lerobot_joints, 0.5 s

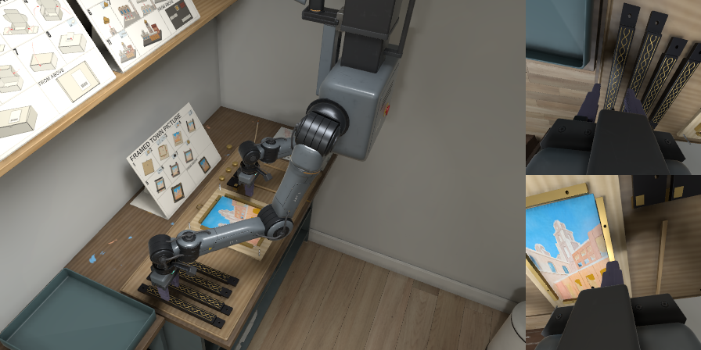R joints 5 -5 -46 92 0 -99 47, 341 66 82, 0 0 -100, 0 -100 0, 0. L joints 10 10 48 85 -7 -99 -41, 366 590 94, 0 0 -100, 1 -100 0, 46. Torso joints 556. Base. Camera -240 1229 1370, 30 -67 -68, -90 -43 2
{"right_j1.pos": 4.9, "right_j2.pos": -4.7, "right_j3.pos": -46.1, "right_j4.pos": 92.0, "right_j5.pos": -0.5, "right_j6.pos": -98.7, "right_j7.pos": 46.6, "right_grip.pos": 0, "left_j1.pos": 10.2, "left_j2.pos": 9.7, "left_j3.pos": 47.5, "left_j4.pos": 84.7, "left_j5.pos": -6.9, "left_j6.pos": -99.0, "left_j7.pos": -40.8, "left_grip.pos": 49, "t1.pos": 556.5, "forward.pos": 0.0, "left.pos": 0.0, "turn_left.pos": 0.0}

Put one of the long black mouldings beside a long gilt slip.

{"right_j1.pos": 4.9, "right_j2.pos": -4.7, "right_j3.pos": -46.1, "right_j4.pos": 92.0, "right_j5.pos": -0.5, "right_j6.pos": -98.8, "right_j7.pos": 46.6, "right_grip.pos": 0, "left_j1.pos": 8.2, "left_j2.pos": 8.5, "left_j3.pos": 48.6, "left_j4.pos": 83.1, "left_j5.pos": -7.4, "left_j6.pos": -95.0, "left_j7.pos": -41.6, "left_grip.pos": 44, "t1.pos": 556.4, "forward.pos": 0.0, "left.pos": 0.0, "turn_left.pos": 0.0}
